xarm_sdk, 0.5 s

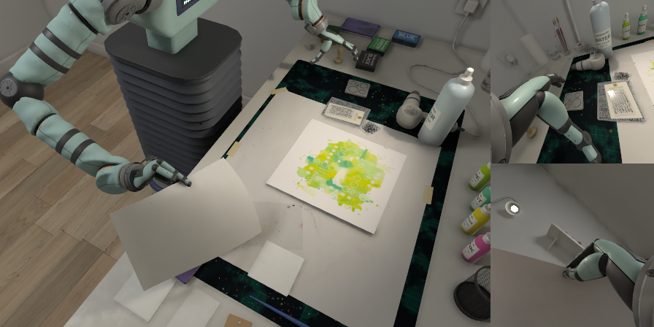R 372 -476 197, 96 14 -22, 23 -5 97, 0, tips 11 35 105, 15 42 105, 5 38 53. L 470 186 114, 23 -30 -93, -84 -55 -3, 81, tips 13 31 89, 18 -110 90, 4 -111 91. Camera 689 -777 776, -32 55 -78, 87 49 -1
right.set_servo_cartesian([371.5, -475.9, 196.5, 103.0, -4.6, 97.1])
right.set_gripper_position(0)
right.move_thumb(11.3, 35.1, 104.9)
right.move_index(14.6, 41.6, 105.1)
right.move_middle(5.2, 37.7, 52.9)
left.set_servo_cartesian([469.8, 186.3, 114.2, -178.2, -21.9, -57.5])
left.set_gripper_position(850)
left.move_thumb(12.5, 31.4, 89.1)
left.move_index(17.8, -110.1, 89.6)
left.move_middle(3.5, -110.8, 90.8)

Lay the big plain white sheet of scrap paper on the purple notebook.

right.set_servo_cartesian([315.9, -485.6, 107.5, 108.5, -6.5, 96.2])
right.move_thumb(14.6, 53.5, 97.4)
right.move_index(17.2, 25.0, 97.6)
right.move_middle(5.2, 37.7, 52.8)
left.set_servo_cartesian([469.1, 186.3, 114.5, -178.2, -21.9, -57.5])
left.move_thumb(12.0, 31.0, 89.4)
left.move_index(17.8, -110.6, 89.8)
left.move_middle(3.6, -110.2, 91.5)
